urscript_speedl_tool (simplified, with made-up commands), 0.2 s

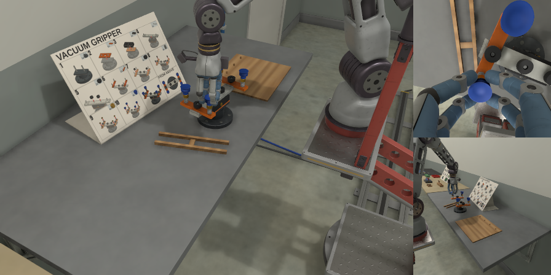R 9 597 882, 1 100 -3, 22 3 97, 9, tips 19 -13 145, 18 12 145, -18 12 145, -18 -15 147. Base. Camera 750, 0 65 76, 100 0 0

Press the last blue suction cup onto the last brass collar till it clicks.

speedl(in_tool([-0.002, 0.000, -0.028, 0.00, 0.00, 0.04]), a=5)
rq_move(173)
set_thumb([-0.005, -0.046, -0.003])
set_index([0.000, 0.029, 0.001])
set_middle([0.000, 0.028, 0.001])
set_ring([0.000, -0.042, -0.005])
set_base([0.000, 0.000, 0.00])
